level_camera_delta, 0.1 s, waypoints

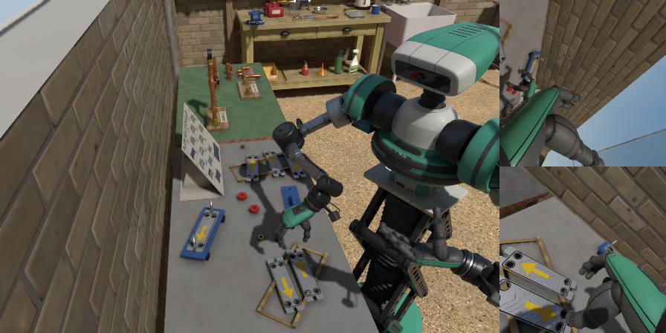R 119 892 838, -2 100 0, -98 -2 -17, 66, tips 15 6 125, 24 87 125, 6 87 126, -10 40 66, -21 39 60. L 337 580 596, -45 -77 46, 84 -54 -8, 96, tips 15 12 123, 21 -106 124, 4 -106 125, -13 -107 122, -28 -104 102. Base. Camera 1028, -1 58 81, 100 2 0

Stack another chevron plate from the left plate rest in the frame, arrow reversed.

R528511486500499500501t500500500i500500500m500500500r500500499l500500500 L500499499499500499500 B500500500
